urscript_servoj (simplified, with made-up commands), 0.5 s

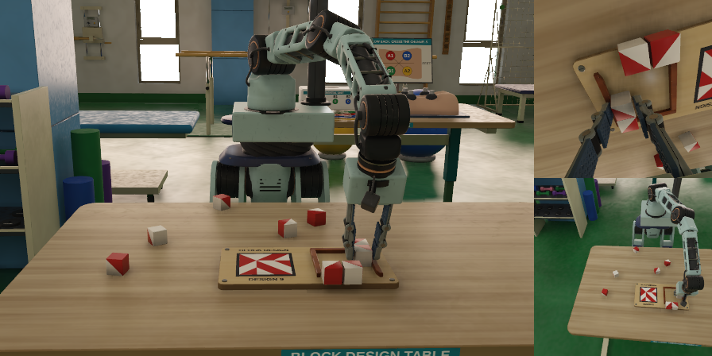R joints -21 77 -24 40 27 87 4, 604 151 48, -35 0 -94, 0 -100 0, 37. Torso joints 375. Base. Camera 1600 -66 446, -97 3 -26, 3 100 1
servoj([-0.3601, 1.3391, -0.4216, 0.7016, 0.4732, 1.5152, 0.0633])
rq_move(187)
set_torso([0.375])
set_base([0.000, 0.000, 0.0000])

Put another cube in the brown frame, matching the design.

servoj([-0.3644, 1.2814, -0.4238, 0.7309, 0.4599, 1.5443, 0.0565])
set_base([0.000, 0.000, 0.0001])
